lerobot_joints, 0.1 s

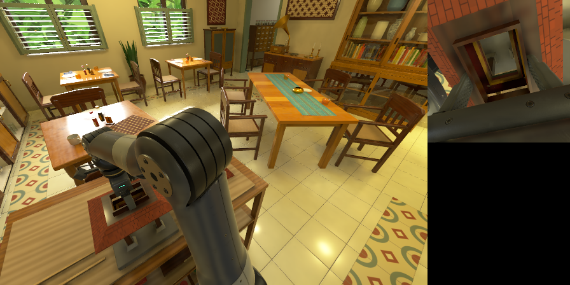R joints -17 22 84 0 74 -73, 467 125 238, 0 0 -100, 100 0 0, 81. Torso joints 498. Base. Camera 11 102 719, 65 -48 -59, -59 -80 0
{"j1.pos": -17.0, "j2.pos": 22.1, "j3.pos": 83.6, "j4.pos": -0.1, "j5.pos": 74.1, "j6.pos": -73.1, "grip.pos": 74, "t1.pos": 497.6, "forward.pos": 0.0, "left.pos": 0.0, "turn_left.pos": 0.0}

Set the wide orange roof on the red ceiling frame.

{"j1.pos": -17.0, "j2.pos": 23.0, "j3.pos": 85.1, "j4.pos": -0.1, "j5.pos": 71.8, "j6.pos": -73.2, "grip.pos": 65, "t1.pos": 497.6, "forward.pos": 0.0, "left.pos": 0.0, "turn_left.pos": 0.0}
